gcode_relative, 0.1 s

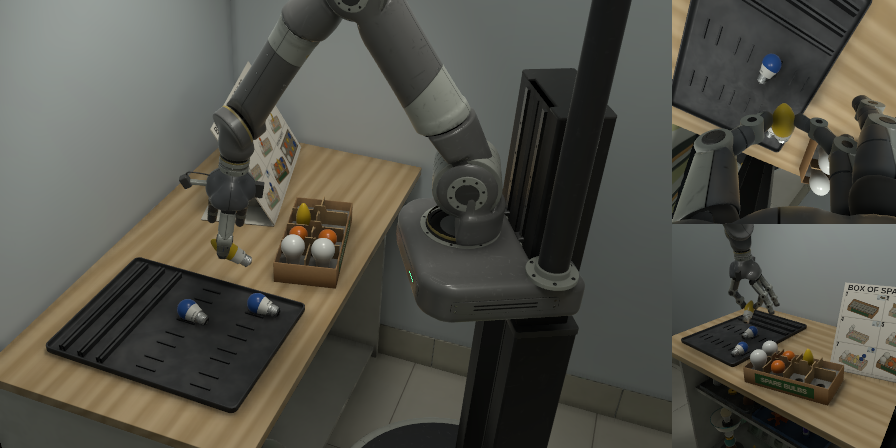R 499 -197 181, 16 0 -99, -6 -100 -1, 25, tips 0 -26 176, 30 96 176, 0 22 177, -30 94 176. Base. Camera 455 1196 1160, -11 -82 -56, -99 12 3

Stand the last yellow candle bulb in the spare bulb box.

G91 G1 X-12.7 Y-11.6 Z4.0 A0.1 B-2.0 C1.6 S10.6
